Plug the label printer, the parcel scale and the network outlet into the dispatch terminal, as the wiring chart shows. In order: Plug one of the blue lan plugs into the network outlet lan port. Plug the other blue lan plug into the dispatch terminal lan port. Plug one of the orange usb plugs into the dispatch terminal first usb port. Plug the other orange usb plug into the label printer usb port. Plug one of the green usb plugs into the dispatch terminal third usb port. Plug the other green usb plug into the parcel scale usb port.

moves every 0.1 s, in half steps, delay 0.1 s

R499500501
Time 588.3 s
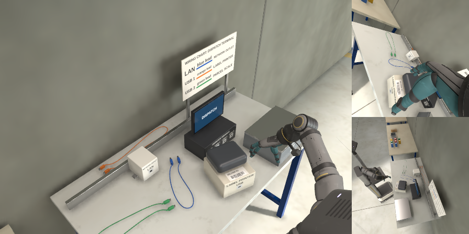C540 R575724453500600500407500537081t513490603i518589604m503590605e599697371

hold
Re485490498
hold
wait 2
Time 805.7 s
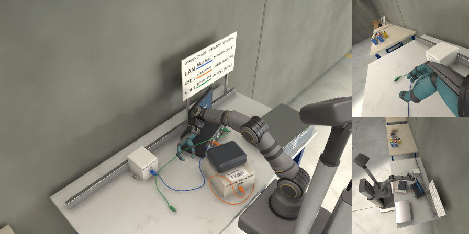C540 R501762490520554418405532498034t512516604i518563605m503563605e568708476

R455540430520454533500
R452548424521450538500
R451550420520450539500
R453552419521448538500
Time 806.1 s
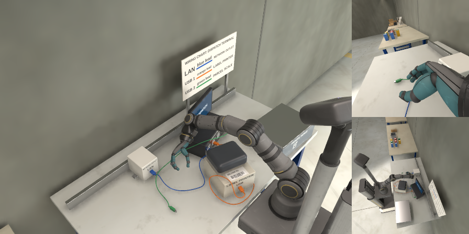C540 R494769479528567431404514475034t512516604i518563605m503563605e563712473

R456552416521448538500
R458552416522450539500
R462552420521452538500
R465556426520454536500
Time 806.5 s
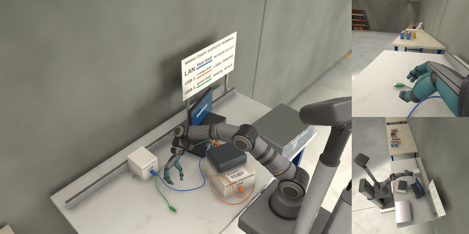C540 R488777468530578446412501453034t512516604i518563605m503563605e559715471

R470558435518458532500
R477564448516464529500
R485562463513472523500
R491558478509480516500
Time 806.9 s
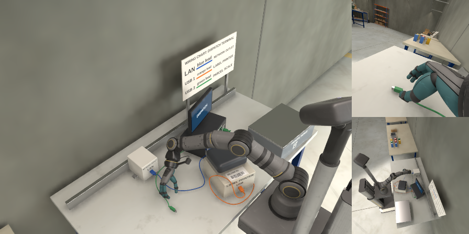C540 R482788457526589462428492431034t512516604i518563605m503563605e553720467

R495540488507488510500
R497522494
hold
hold
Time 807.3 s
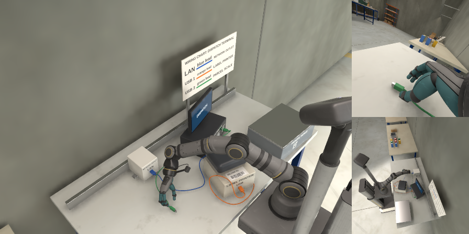C540 R481794455523592467433490426034t512516604i518563605m503563605e552722467

hold
hold
R503510494500496500500t500504500i500495500m500496500e492508494
R503522489499494499500e489514491
R506532483499492499500t500504500i500495500m500495500
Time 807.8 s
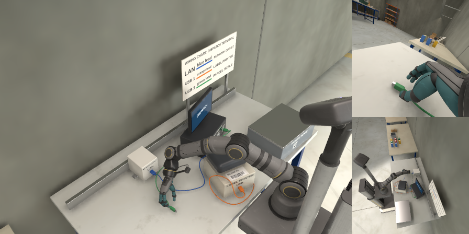C540 R481796454523592467434490425028t512519604i518559605m503560605e551723467

R509536483500492500500t500504500i500495500m500496500
R510532488t500504500i500495500m500496500
R509524492t500504500i500495500m500495500
R507514496t500504500i500495500m500496500
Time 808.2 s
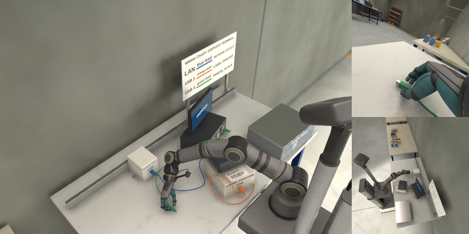C540 R482800452524592468437490423020t513522604i517554605m503556605e550724466

Rt500504500i500495500m500495500
R503502500t500504500i500495500m500495500
Rt500504500i500495500
Rt500505500i500495500m500495500
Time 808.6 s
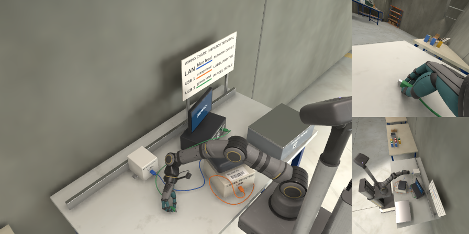C540 R482802451524592468437490423010t513527605i518549606m503551605e550724466

Rt500500499i500498500m500495500
Ri500500499m500495500
Rt500503499i500497499m500500499
Rt501512498i500492498m500499499
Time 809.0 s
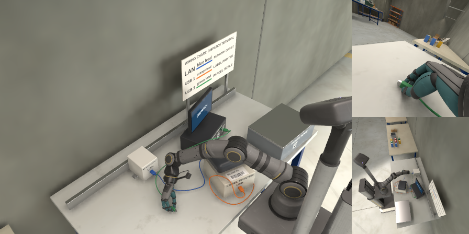C540 R482802451524592468437490423008t513526604i518547605m503547605e550724466

Rt502519495i499488496m500497498
Rt502522492i499485494m500494498
Rm500493497
R503498503499502499500i498485493
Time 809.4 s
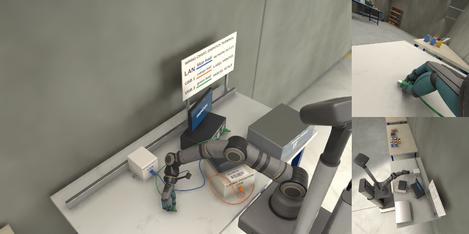C540 R482802451524592468437490423005t512529605i520545606m503548605e550724466

R505478509494506497500
R510454520490512492500t503522491i494488494
R524426541485520489500t505520493i494491496
R535406562478528485500t505517494i495493497m501494498
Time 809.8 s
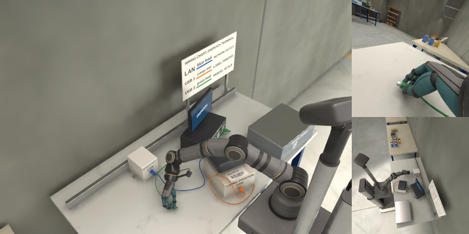C540 R483798453525590465434489426005t510528605i519544605m503548605e551723467

R553396587471534480500t506517494m501495498
R565394603466540477500t505518494i499490496
R576396615463544477500t504519493i500487495m500495498
R581402621461546476500t504521492i499486494
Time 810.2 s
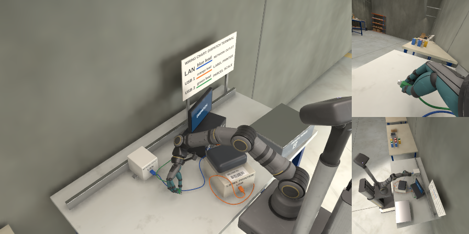C540 R492780467525580445418487444005t513529605i519546606m504547605e561714473

R587408624460546474500t504522491i498485493m500494497e559470538
R591414626459546473500
R596422623460548471500
R601430619459550470500
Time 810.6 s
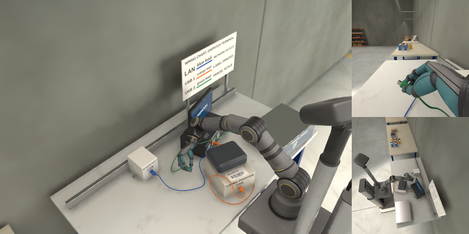C540 R505766486518563424405490469005t513529605i520545606m503547605e570709479

R607440614462550470500
R611450607460552469500
R616462597463552469500
R619470586463552469500t504519493i496487495
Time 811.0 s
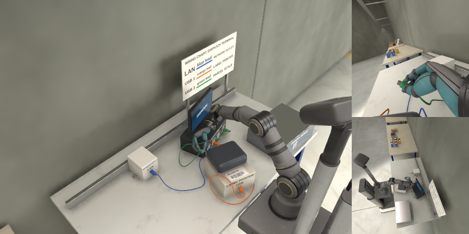C540 R522757502503543410400503498005t513529605i520545606m503547605e580706484

R624480576463552469500t504516494i496489495m500496498
R627488565463552469500i497489495
R632496553463552469500e545480496
R635500541463550469500
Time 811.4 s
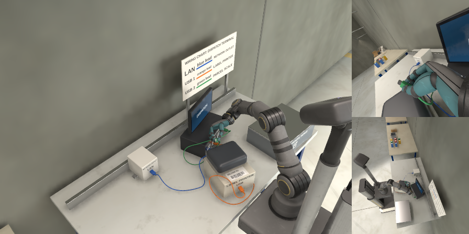C540 R540754513482526405405522524005t513529605i517546606m503547605e588702484

R636504527463550469500
R637506516462550467500t503518494i499487495m501495498
R637508502463550466500t503520493i499486494
R636508489463550466500t504522491i499484493m500494497
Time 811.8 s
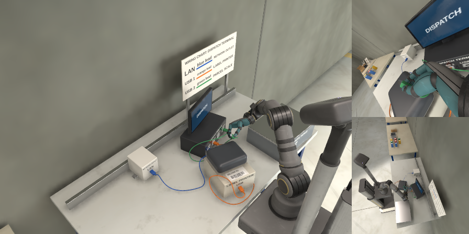C540 R558754517463514408418541540005t513529605i517546606m504547605e593700483

R633504476463548466500m500494497
R632504466463548466500
R631504459462548464500t503521491
R631508456463548463500
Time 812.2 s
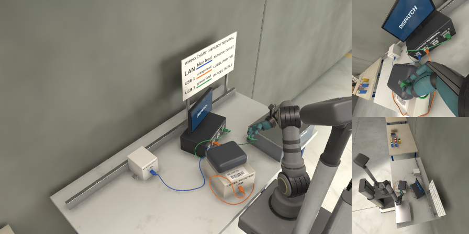C540 R579755514441506420440563549004t513530605i515547606m503546605e600695478

R636516459462548464500
R640526467463548466500
R648540478460548469500
R653552493462548470500
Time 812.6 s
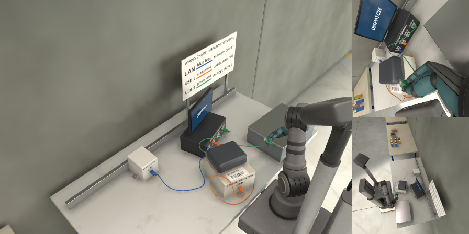C540 R599757509422504438467582547004t513530604i515547606m504546605e606692472

R654566508463546474500
R652576524463544477500
R647584536464540481500
R641590544465538483500
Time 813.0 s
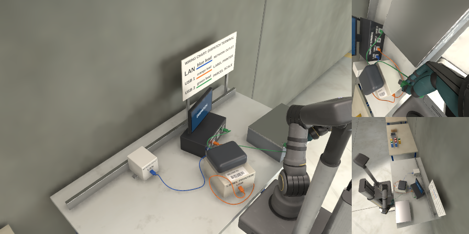C540 R625769511408504461491594532004t513530604i515547606m504546605e614701486

R629594552468536486500t502521492m500495498e585600572
R618594558469534487500e584600553
R596590561472532487500e576596542
R574582560476528489500
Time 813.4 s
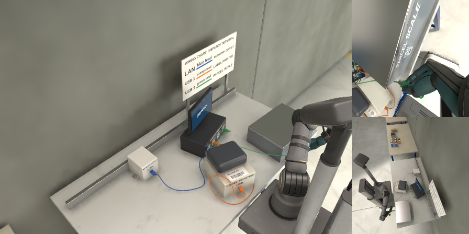C540 R645783520403506478502599516004t513529605i515547606m503546605e627717496

R544570554481522491500
R520556549485518492500
R506538536
R498520521496506496500t501521491
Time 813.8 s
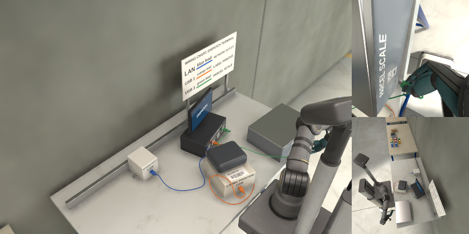C540 R650792528401508488508600505004t513529605i515547606m503546605e632726499

R497508508t501518493i501486494m501496498
Rt500515494i501487495m501497498
hold
Ri501488495
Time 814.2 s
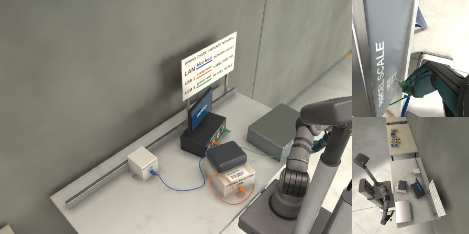C540 R650793529401509489509599505005t511529604i516546606m504547605e632727499

Rt502515495m500496499
hold
hold
Rt504516494i499490496m500495497
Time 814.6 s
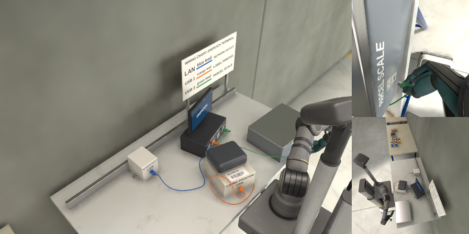C540 R650793529401509489509599505005t510529604i518545605m504548606e632727499

hold
hold
hold
R493504504489502497500
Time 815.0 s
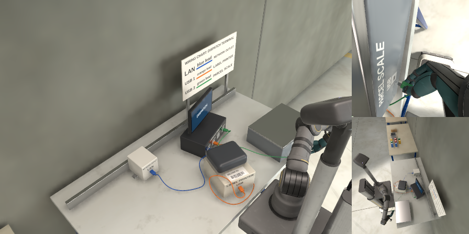C540 R650793529401509489509599505005t511529604i517546606m504548605e632727499

R488506508478502493500
R485510511468502492500
R484510512468502492500
R487510512475502493500
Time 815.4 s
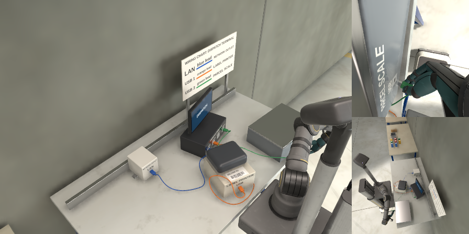C540 R649795530401511488512599492005t511529604i517546606m504548605e630728501

R488508511
R493500507
R496494504t505516495m500495498
R497498503e506494495
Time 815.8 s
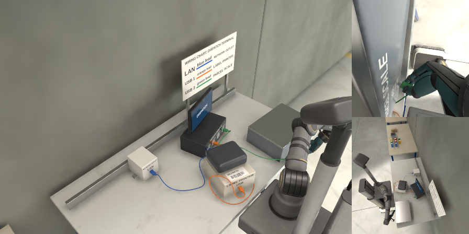C540 R647796532401512488514598485005t511529604i517546606m504548605e630730502

R497504503e509496495
R497502503e507494493
R496494504
R496496504
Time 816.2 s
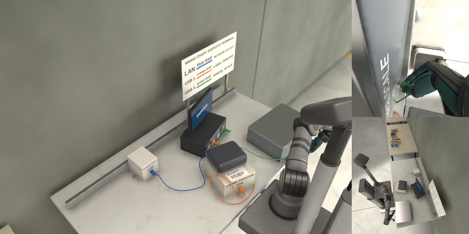C540 R647796532401512488514598485005t512529605i517546606m503547605e630729501

R493504504
R491502502t503518494i500487495
R489496502t504520492i499486494m500495498
R487496501500496500500t505522491i499485493
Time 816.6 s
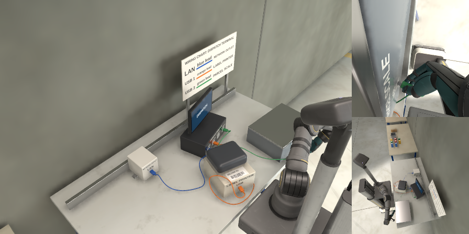C540 R647796532401512488514598485005t511529605i518546606m503547605e630728501

R486498502500490500500m500494497
R490502507500480500500
R495500513500470500500i498486494m501493497
R499500517500464500500
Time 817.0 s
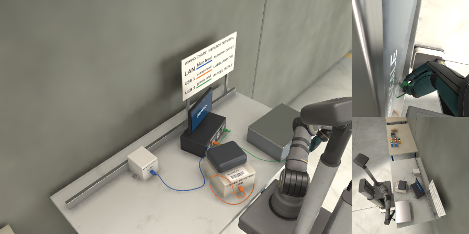C540 R646795532403513480515598487004t511529604i520545605m503548605e630730501

R501498518500464500500
R498498515500478500500
R495498510501492501500
R494498505501502501500t507521491m500492496
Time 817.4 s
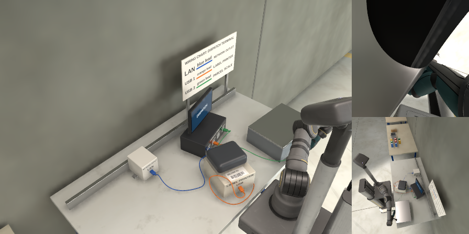C540 R647796533407513466517598488004t511530604i523545606m504549605e631734502

R494498505i494486493
hold
hold
Rt508521491
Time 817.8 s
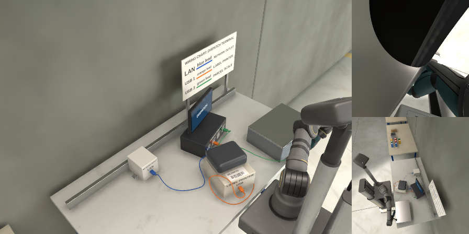C540 R647795533406512468517598489004t511530604i520545606m503548605e631734502

hold
hold
R494500505t510531484i496478488m501488494
R493500507t511539475i495472483m501485492
R491498511497502497500t511540474
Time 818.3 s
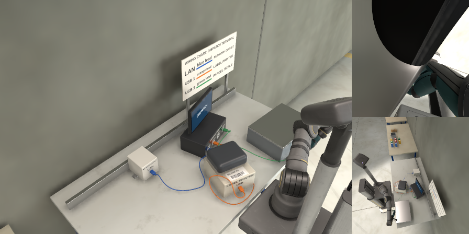C540 R647795533406512468517598489004t511530604i518545605m504548605e631734502

R490498512495504494500m501485492
R487496512492506491500t512540474
R485496511489506491500
R484498512489508491500
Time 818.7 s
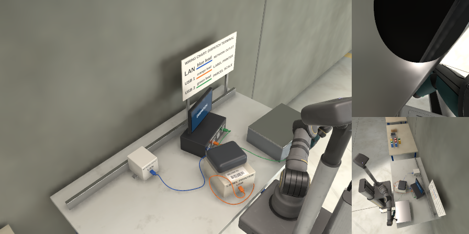C540 R646795534406514469520597485003t510530604i518545606m500547605e630733503

R484498512492508494500
R484498512t509539475m504486493
R482500513
R484500515500500500500
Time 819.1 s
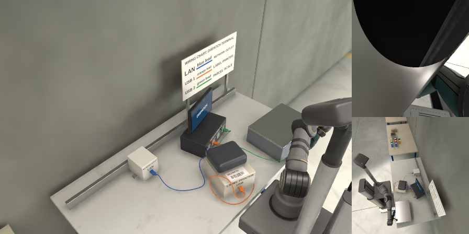C540 R646795534405516472522596480003t507532603i518546606m503550606e629733503

R488498514500496500500
hold
Rt512536477i497471482m500482490
hold
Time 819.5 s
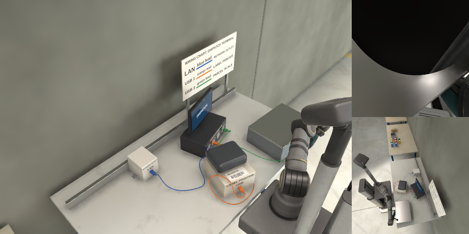C540 R645795535406516470523595480002t507533603i518546606m504550606e629734503

hold
R499498501510496508500
R503500494518492514500
R503502494518492514500
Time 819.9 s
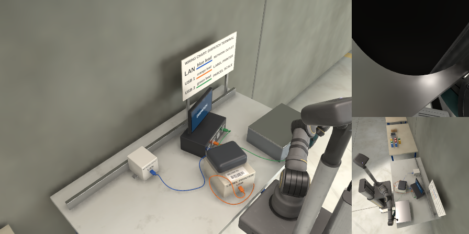C540 R645795535406515469521596483002t508533603i518546606m506550606e630734503

hold
R503500497
hold
R501498499501500501500
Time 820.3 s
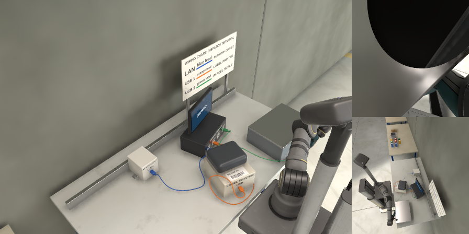C540 R645796535406513468517598488003t509532603i519546606m506550606e631734503

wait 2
R501496499t508529484i497478488m498485492
R500494500t502511496i499492497m499495498
R503492500t500499500i500501500m501500500
R504492502t500499500i500501500m501501500
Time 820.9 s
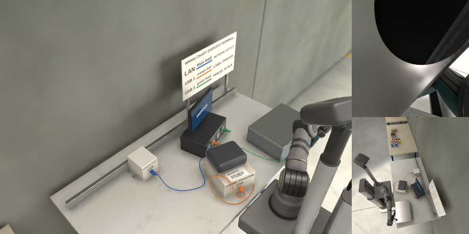C540 R646795535406512468517598489005t509531603i519548606m506550606e631734502

R511492503t500498500i500501500m501502500
R518492505i500500499m500502499
R529490508t500495500i499505499m500505499
R536488510t502489501i500511498m500511499
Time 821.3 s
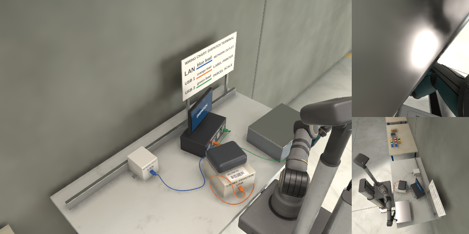C540 R647794535406512468517598489010t509530603i519551607m507554606e632734502

R541482509507504496500t503485501i499517498m497517498
R539478505517510492500t503482501i499517499m497517499
R536486497529518487500t502482500i499516500m498515500
R527502491539524483500m499507501
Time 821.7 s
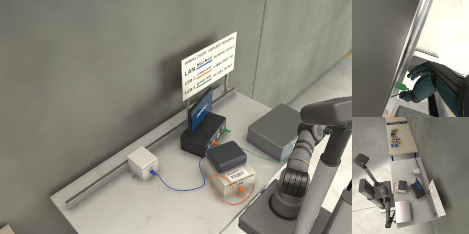C540 R654791536405517473519598495049t512510605i518571605m504574605e637735500

R522522488548530481500
R516534488552532480500i500501500e470426482
R515536492552536485500
R518524499547538495500
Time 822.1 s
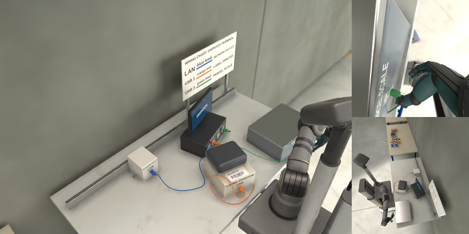C540 R657795536405529491528595514060t513503604i518576605m504576606e634725498

R527480505528536513500
R528434507509532527500
R506404497493536528500
R478400482484538518500
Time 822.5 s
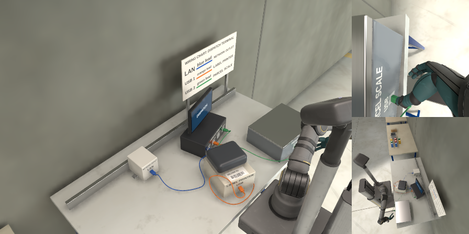C540 R661790537404521516524595521060t513503604i518576605m504576606e636720493

R463422474470526511500
R466446472457508509500
R486466472451488515500
R505472473454480518500
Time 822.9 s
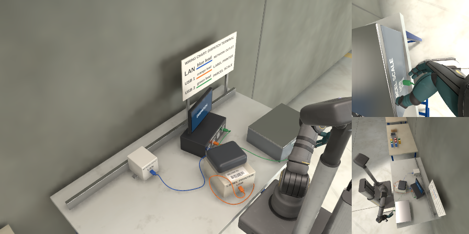C540 R657779533404519522520598501060t513503604i518576605m504576606e631712491

R518468470462478518500
R524462470471482516500e541528498
R519468477483488511500
R512480486490492507500
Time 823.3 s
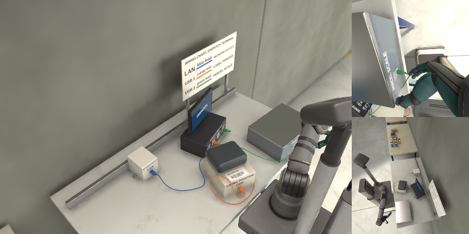C540 R660774528401513509512598485060t513503604i518576605m504576606e636717492

hold
hold
R499498501500500500500
hold
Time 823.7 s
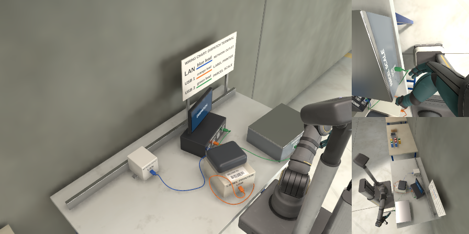C540 R661773527401512507511598483060t513503604i518576605m504576606e637718491

hold
R497500500
hold
hold
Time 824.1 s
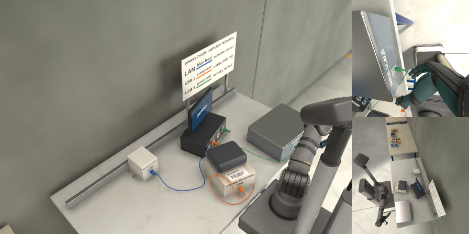C540 R661773527401512507511598483060t513503604i518576605m504576606e637718491

hold
hold
hold
hold
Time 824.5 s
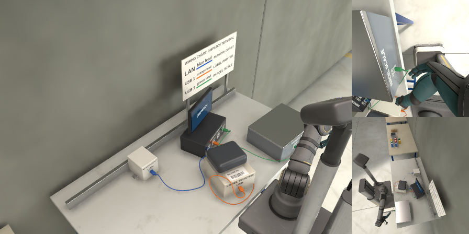C540 R661773527401512507511598483060t513503604i518576605m504576606e637718491

done
